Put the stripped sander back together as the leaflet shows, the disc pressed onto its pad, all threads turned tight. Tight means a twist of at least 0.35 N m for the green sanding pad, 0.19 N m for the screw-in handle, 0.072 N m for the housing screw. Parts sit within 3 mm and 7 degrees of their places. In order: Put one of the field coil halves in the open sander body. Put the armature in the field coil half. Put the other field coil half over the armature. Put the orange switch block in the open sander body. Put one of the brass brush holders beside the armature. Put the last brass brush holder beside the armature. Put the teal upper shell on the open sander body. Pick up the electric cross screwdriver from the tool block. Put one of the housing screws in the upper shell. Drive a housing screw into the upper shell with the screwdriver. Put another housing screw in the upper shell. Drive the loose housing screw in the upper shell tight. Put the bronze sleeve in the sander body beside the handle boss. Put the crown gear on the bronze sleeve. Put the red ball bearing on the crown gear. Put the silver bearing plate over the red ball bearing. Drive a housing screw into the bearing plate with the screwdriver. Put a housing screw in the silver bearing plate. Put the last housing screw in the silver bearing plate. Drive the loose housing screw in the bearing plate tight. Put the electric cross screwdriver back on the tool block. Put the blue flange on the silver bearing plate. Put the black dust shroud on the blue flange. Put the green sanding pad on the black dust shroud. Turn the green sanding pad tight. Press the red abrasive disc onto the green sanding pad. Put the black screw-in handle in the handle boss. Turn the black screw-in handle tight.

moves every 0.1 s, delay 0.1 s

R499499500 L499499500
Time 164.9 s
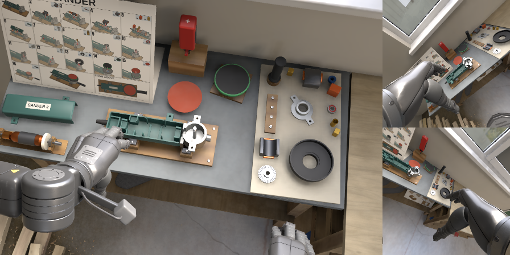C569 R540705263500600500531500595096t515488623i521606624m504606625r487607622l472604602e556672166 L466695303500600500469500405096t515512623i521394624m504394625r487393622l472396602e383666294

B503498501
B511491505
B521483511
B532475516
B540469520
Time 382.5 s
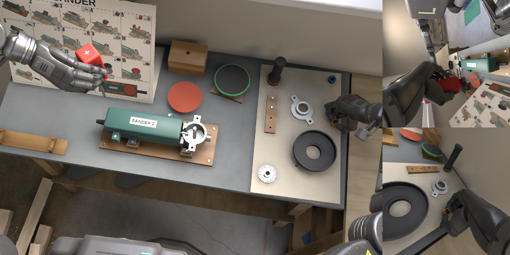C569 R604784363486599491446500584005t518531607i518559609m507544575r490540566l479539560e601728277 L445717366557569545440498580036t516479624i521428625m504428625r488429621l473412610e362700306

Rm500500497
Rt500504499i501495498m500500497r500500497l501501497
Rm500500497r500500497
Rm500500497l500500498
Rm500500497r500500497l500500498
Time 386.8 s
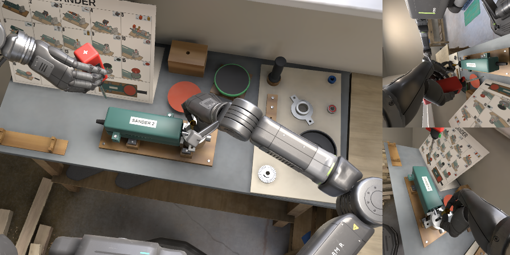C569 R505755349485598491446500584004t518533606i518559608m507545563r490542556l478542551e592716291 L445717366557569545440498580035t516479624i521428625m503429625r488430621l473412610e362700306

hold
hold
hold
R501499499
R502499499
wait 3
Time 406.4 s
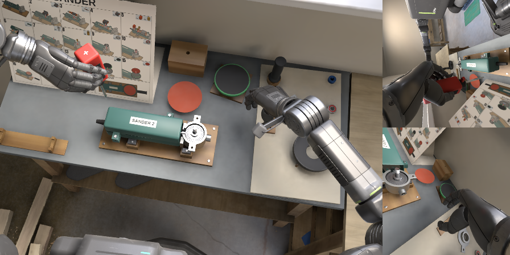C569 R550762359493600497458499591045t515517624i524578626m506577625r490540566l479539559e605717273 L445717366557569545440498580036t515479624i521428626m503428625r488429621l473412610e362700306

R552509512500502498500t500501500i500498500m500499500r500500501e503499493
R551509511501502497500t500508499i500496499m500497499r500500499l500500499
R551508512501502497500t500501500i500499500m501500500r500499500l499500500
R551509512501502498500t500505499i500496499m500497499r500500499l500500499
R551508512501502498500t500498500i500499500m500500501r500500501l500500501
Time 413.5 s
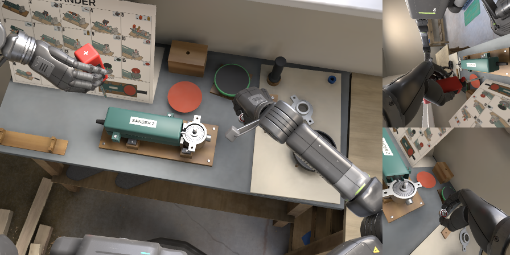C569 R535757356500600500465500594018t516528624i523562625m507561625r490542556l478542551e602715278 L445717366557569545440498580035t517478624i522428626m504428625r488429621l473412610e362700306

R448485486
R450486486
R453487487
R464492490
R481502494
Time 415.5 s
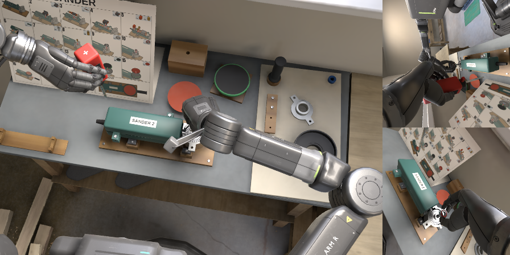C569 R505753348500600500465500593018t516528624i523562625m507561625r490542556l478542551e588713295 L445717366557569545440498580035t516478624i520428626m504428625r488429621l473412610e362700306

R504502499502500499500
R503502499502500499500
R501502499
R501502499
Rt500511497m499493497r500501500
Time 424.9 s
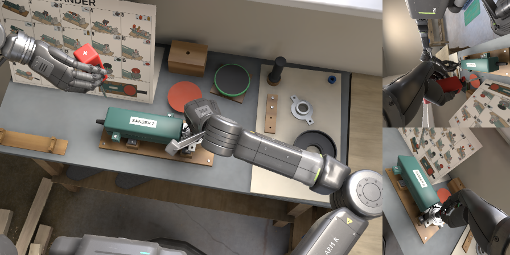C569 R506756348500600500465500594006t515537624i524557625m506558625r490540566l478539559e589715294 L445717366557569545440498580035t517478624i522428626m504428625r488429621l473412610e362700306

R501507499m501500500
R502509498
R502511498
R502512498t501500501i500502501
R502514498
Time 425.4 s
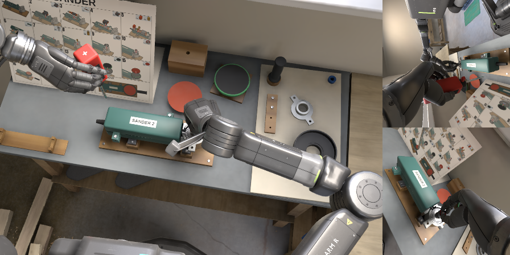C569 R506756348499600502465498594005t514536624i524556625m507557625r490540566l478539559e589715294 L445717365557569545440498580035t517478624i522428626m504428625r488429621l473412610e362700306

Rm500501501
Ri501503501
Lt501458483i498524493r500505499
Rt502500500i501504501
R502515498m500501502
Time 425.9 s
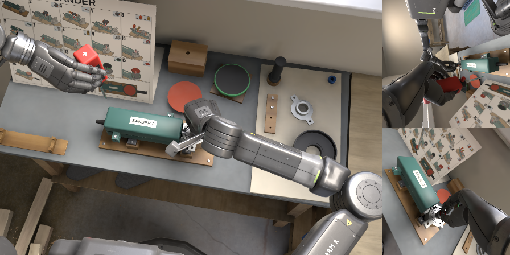C569 R506756348499600502465498594005t514536625i523556625m507557625r490540566l478539559e589716294 L445717365557569545440498580035t517478624i522428626m504428625r488429621l473412610e362700306

R502517498i501504502m499502502
R502518498
R502520498i501505502
R502520498t502500500e500505499
R502521498
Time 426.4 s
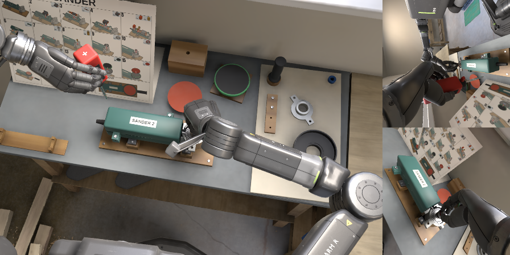C569 R506757348499600502465498594005t514536624i523556625m506556625r490540566l478539559e589716294 L445717365557569545440498580035t517478624i521427626m504428625r488429621l473412610e362700306

R502520498i501506501m501503501
Rm501503502
Rm501503502
Rt502499500
Ri502506502m500504502
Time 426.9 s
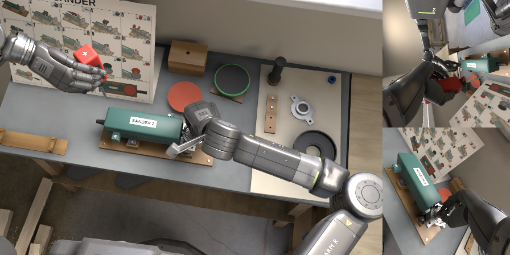C569 R506759348499600502465498594005t515537624i523557625m506556625r490540566l478539559e589716294 L445717365557569545440498580035t517478624i521427626m504428625r488429621l473412610e362700306

R502514498
R502509498i501505502m500502502
R502502498t501505499i500501500m500499500r500500499l501500499 Lt500458483m500512496
R501493498t501510497i499497499m500495498r500500497l501500497
R501486499t501513496i499494498m500493497
R501483499t500508498i499496499m500497499r500500497
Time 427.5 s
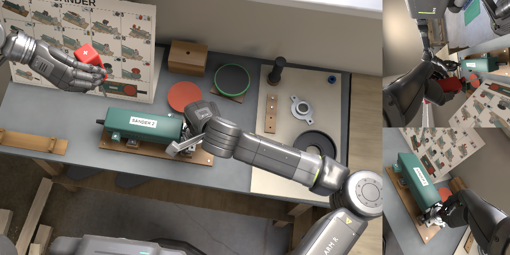C569 R506757348500600500465500594001t516539623i523556625m506553624r490540563l479539557e589715294 L445717366557569545440498580035t516478624i521428626m503428625r488429621l473412610e362700306

R501487499t500507498r500500497l500500498
R501493499t500502500i500499500m500502501l500500498
Rt499493502i501503501m500505502r500500502l500500503
R501499499
Rr500499503
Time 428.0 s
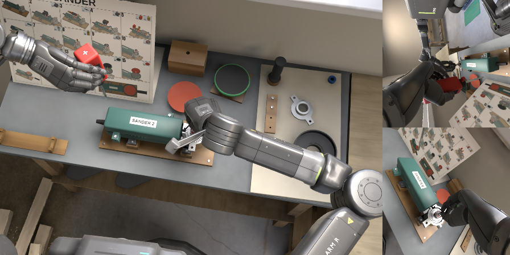C569 R506754348500600500465500594000t515540623i524556625m506555625r490540562l479539557e589713294 L445717366557569545440498580035t516478624i521428626m503428625r488429621l473412610e362700306

Rm500501500r500500502l500500501
Rt500494501i500508502m500497497
Rt500480503i499523504m499487485
Rt500464502i496537502m499483466r500501501
Rt500459498i492539497m499490458
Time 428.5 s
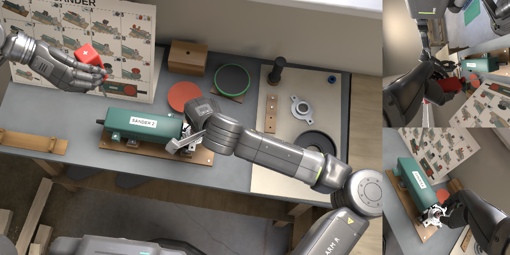C569 R506754348500600500465500594020t515525626i524572629m506548616r490540565l479539559e589713294 L445717366557569545440498580035t516478624i521428626m503428625r488429621l473412610e362700306

Rt500469496i493527495m501499466l500500501
Ri495513496m501502485
Rm501501495
Rm500501498
R502500499t500502501i499497501
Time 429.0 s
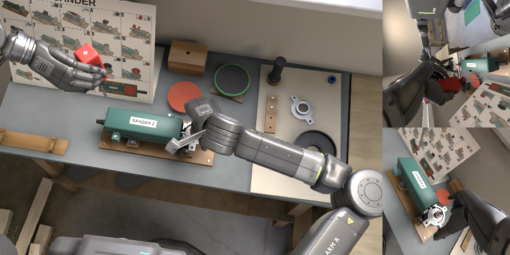C569 R506754348500600500465500594072t515488623i516606624m506543576r490541566l478539560e589713294 L445717366557569545440498580035t516478624i521428626m503428625r488429621l473412610e362700306

R511502502t500508502i499492502
R522505506499499501500t501514501i500489501
R535508510499498503500t500513501i500488501
R545511513499498503500i500489494
R550513515499498503500t500504499i500488488e522504473
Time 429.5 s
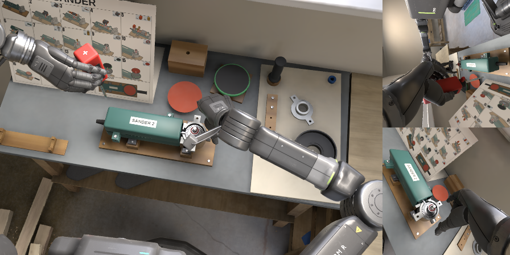C569 R517757351498600499463500593051t515502627i515592625m506544575r490541566l478539560e594715289 L445717366557569545440498580035t516478624i521428626m503428625r488429621l473412610e362700306

R551513516499497503500t500500497i501488483e519503475
R551513516499497503500t501504493i500497492e515504478 Lt500458483r500505499
R551513516499498503500t501509486i501497493
R550513516499498503500t501513488i500498499m500500499
R550514515499497503500t501518498i502486494m500500497r500500498l501500498
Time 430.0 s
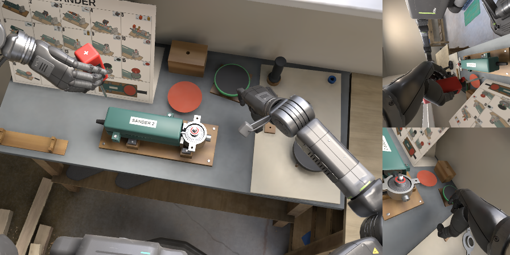C569 R546765361492600496459500591033t516513613i516578609m506544575r490541566l478539560e603718275 L445717366557569545440498580035t515478624i521428626m503428625r488429621l473412610e362700306

R551513516499497503500t499498500i500500499m501500500r499500500l501500500
R550513516499497503500t499499496i500501499m500500501
R550513516499498502500t499495492i499507501r500500501l500500501
R549513515499498502500
R546513514499497502500
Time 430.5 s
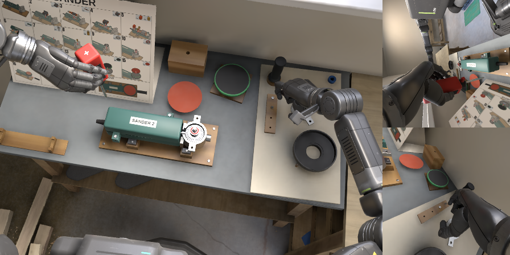C569 R570772369487599493455500589029t515516609i516577607m506544574r490540566l479539560e603722275 L445717366557569545440498580036t515478624i521428626m503428625r488428621l473412610e362700306

R540513512500498502500e489504516
R524514507500499501500
R510512502
R501508499
hold
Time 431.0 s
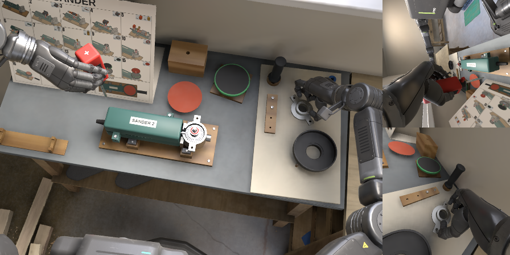C569 R584779373484598492453500588030t515516607i516578607m506544574r490541566l479539560e599725280 L445717366557569545440498580036t515478624i521428626m503428625r488428621l473412610e362700306

hold
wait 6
R499498499
hold
hold
hold
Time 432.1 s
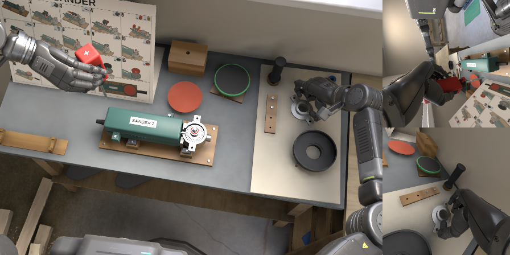C569 R583779373485598492453500588030t515516607i516578607m506544574r490541566l479539560e599725280 L445717366557569545440498580036t515478624i521428626m503428625r488428621l473412610e362700306

R499506499
R499513500
R499515499
R499512499
R499506499
hold
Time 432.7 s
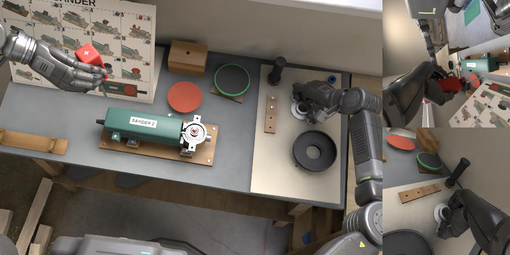C569 R583785374485598492453500588030t515516607i516578607m506544575r490541566l479539560e598728281 L445717366557569545440498580036t515478624i521428626m503428625r488428621l473412610e362700306

hold
Rt500502499i500497500
Rt501508499i501492500
Rt502512499i502488500
R500499499t502511500i502488500
Rt500502500i500499499
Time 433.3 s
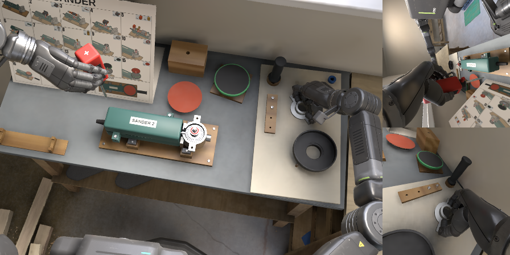C569 R583785374485598492453500588022t516521607i517572608m506544575r490541566l479539560e598728281 L445717366557569545440498580036t515478624i521428626m503428625r488428621l473412610e362700306

Rt499502498i500496497m500500498r500500498l500500498
Rt500506497i501493496m500500497r500500497
Rt500507497i501491496l501500497 Lt502458483
Rt501508498i502489497m500500497r500500497
Rt501509498m501500497r500500497l501501497
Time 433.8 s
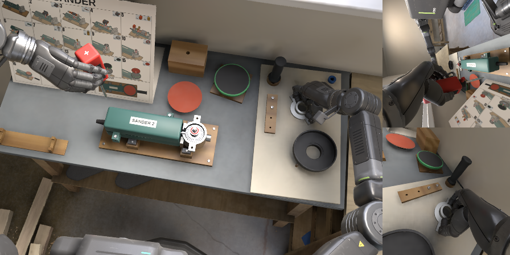C569 R583785374485598492453500588021t516522606i517571607m506544572r490540563l479539557e598728281 L445717366557569545440498580035t515478624i521428626m503428625r488429621l473412610e362700306

Rm501500497
Rm500500497r500500497l500500498
Rm500500497l500500498
R499498499m500500497r500501497l500500498
R498493498
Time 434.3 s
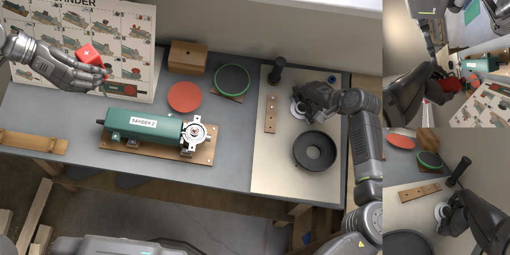C569 R583785374485598492453500588021t517521607i517571608m506544566r491541559l479540553e598728281 L445717366557569545440498580035t515478624i521428626m503428625r488429621l473412610e362700306

R494487497500501500500m500500497r499501498l500501498
R482483493500505500500
R468482489500508500500
R457480485500510500500m500501499r500501499l500501499
R452478484500511500500e510485489
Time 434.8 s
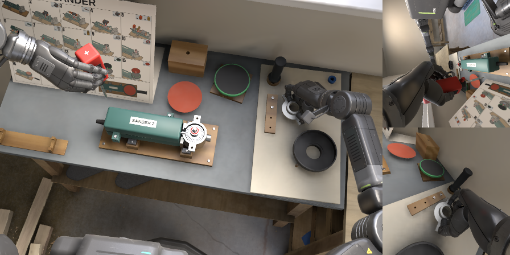C569 R573779371484599493460500592021t517521607i517571608m506544564r490541557l478541552e601726277 L445717366557569545440498580035t515478624i521428626m503428625r488429621l473412610e362700306

R450477483500512501500e507484493
R451478483500512501500
R451478483500512501500
R451478483500512501500
R451478484500512500500
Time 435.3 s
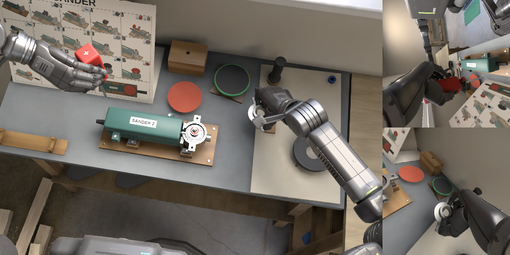C569 R548768362483599497480500598022t517521607i517571608m506545563r490542556l478542551e605719273 L445717366557569545440498580035t515478624i521428626m503428625r488429621l473412610e362700306

R450477484500512500500
R451478484499512501500
R451478483499512501500e480491529
R452478483500512500500e476489532
R453479484500512500500e471489534
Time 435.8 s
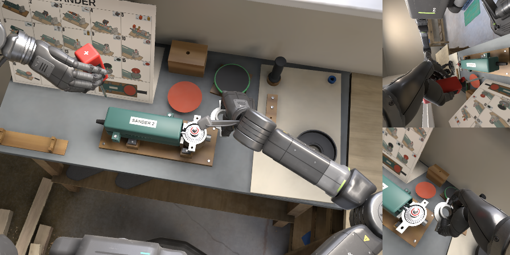C569 R522757354483598500502500600022t517521607i517571608m506545563r490542556l478542551e598716284 L445717366557569545440498580035t515478624i521428626m503428625r488429621l473412610e362700306

R458488486500511501500
R467499488500508500500
R482511492500504500500
R495517497
R502518499
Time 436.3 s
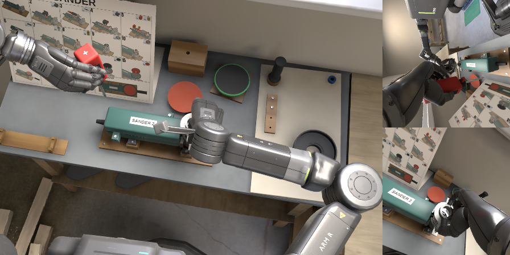C569 R505756349483599503516499599022t517521607i517571608m506545563r490542556l478542551e585714297 L445717366557569545440498580035t515478624i521428626m503428625r488429621l473412610e362700306

R502514499
R501507499
hold
hold
hold
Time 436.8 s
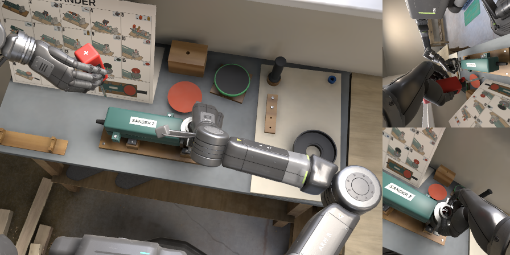C569 R505761349483598503516500599022t517521607i517571608m506545563r490542556l478542551e585718297 L445717366557569545440498580035t515478624i521428626m503428625r488429621l473412610e362700306

R501499498500501500500
hold
R501499499500500500500
hold
R501498499
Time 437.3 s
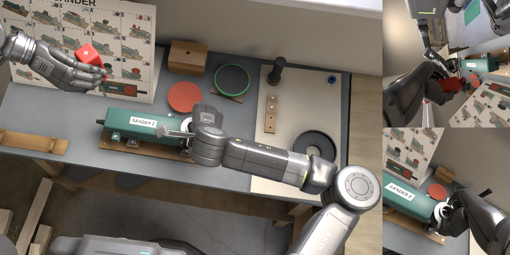C569 R505761349483599503516500599022t517521607i517571608m506545563r490542556l478542551e585718297 L445717366557569545440498580035t515478624i521428626m503428625r488429621l473412610e362700306

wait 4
R502499499
hold
hold
hold
R502500497499501500500
R504501496499502501500
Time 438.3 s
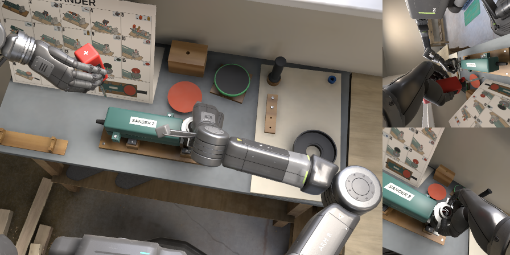C569 R506761349483598503516500599022t517521607i517571608m506545563r490542556l478542551e585718297 L445717366557569545440498580035t515478624i521428626m503428625r488429621l473412610e362700306

R504502496499502501500 Lt503458482i499524492m501513495r500505499
R502502498
R501503499
R500503499
R500504499
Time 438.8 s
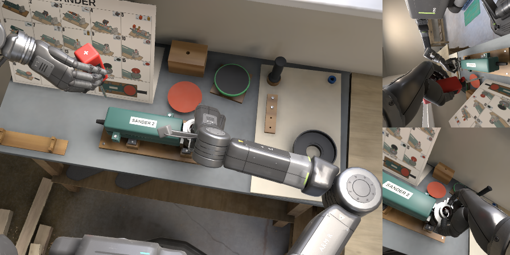C569 R506762348482598502519501598022t517521607i517571608m506545563r490542556l478542551e586719296 L445717366557569545440498580035t516478624i521428625m503428625r488429621l473412610e362700306

R501505499e500500500
R501505499
R501503499
R501503498
R501502498
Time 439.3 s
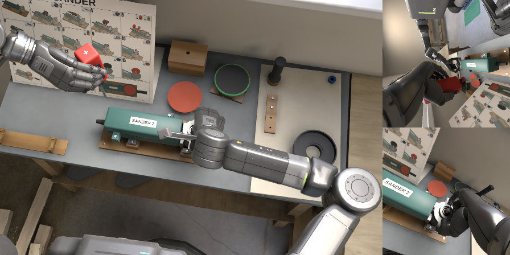C569 R506765348482598502519501598022t517521607i517571608m506545563r490542556l478542551e586720296 L445717366557569545440498580035t516478624i521428625m503428625r488429621l473412610e362700306

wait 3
Rt500505499i501495499
Rt500499500i500499500
Ri500501500
Rt500498500i500502500
Rt500498500i500502500
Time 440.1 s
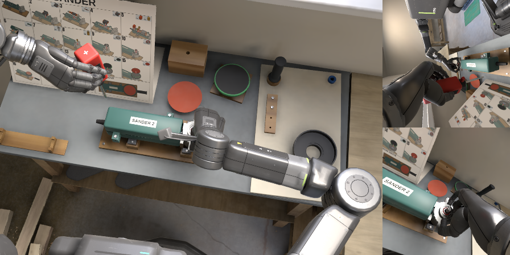C569 R506766348482598502519501598024t517520607i517572608m506545563r490542556l478542551e586720296 L445717366557569545440498580035t516478624i521428625m503428625r488429621l473412610e362700306

Rt499497500i500502500
Rt499497500i499504500m500499504r500500503l500499503
Rm500498507r500499504
Rm500498508r500497505l501498506
Rm500500506r500499506l500499503
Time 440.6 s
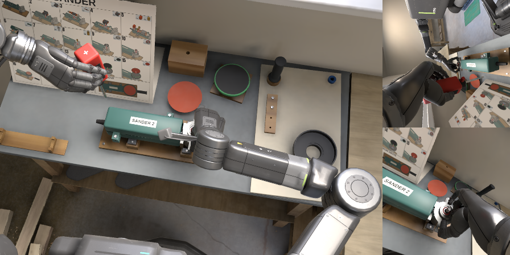C569 R506766348482598502519501598029t516516607i516577608m506543568r490541559l478541554e586720296 L445717366557569545440498580035t516478624i521428625m503428625r488429621l473412610e362700306

Rm500501504l500500503
Rm500501503r500501503l500500502
Rr500500502
hold
R502495500500499500500r500500501l501500501
R506487502500498499500r500500501
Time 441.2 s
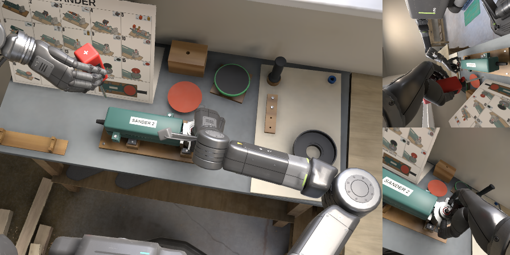C569 R506766348482598502518501598029t516516607i516577608m506544574r490540565l478540558e586720296 L445717366557569545440498580035t516478624i521428625m503428625r488429621l473412610e362700306

R515486506501494497500
R528492512502489493500l500499501
R538499517502486491500
R541502519502485491500
R541502518502484491500e518492481
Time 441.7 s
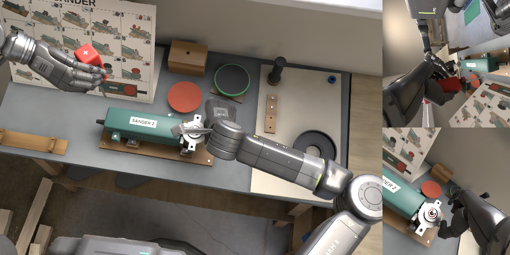C569 R517762353491600502504499600029t516516607i516577608m506544574r490540566l479539559e592717291 L445717366557569545440498580035t516478624i521428625m503428625r488429621l473412610e362700306

R540502518503484491500e515492483
R540502518503484491500e513493485
R540503517502484491500
R541502518502484490500 Lt501458483
R541502518503484490500
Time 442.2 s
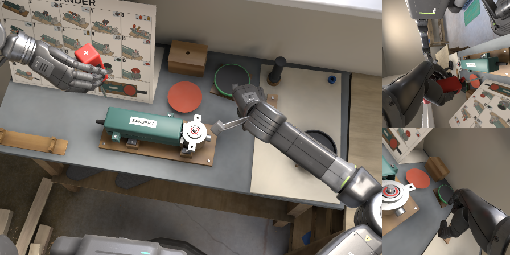C569 R541764364508600505472497596029t516516607i516577608m506544574r490540566l479539560e600713282 L445717366557569545440498580035t516478624i521428625m503428625r488429621l473412610e362700306

R539505517503484491500
R539509517503485491500
R533517514502487492500
R521527508501491495500
R510528504501495497500
